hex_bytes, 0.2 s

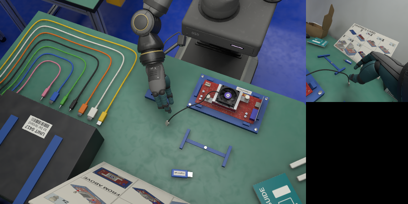R -11 721 332, 32 86 -40, -18 -36 -91, 10, tips 13 23 105, 13 56 106, 5 37 62. Base. Camera 801, -7 90 43, 100 8 0

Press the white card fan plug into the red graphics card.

7AB8187F173B8FF93ADF6800800800800800800800800800800800800
